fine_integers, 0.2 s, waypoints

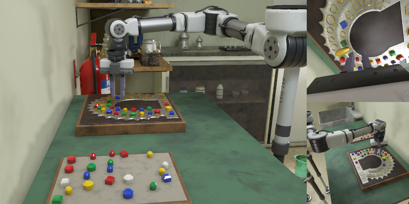R 673 -313 88, 0 -1 -100, -96 28 -1, 22. Base. Camera 743 753 364, -17 -94 -28, -98 18 1
67341,-31312,8770,18796,-25105,175,2179,0,0,0

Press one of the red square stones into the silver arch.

67648,-25695,8802,16919,-26473,69,2179,-7,-8,-1
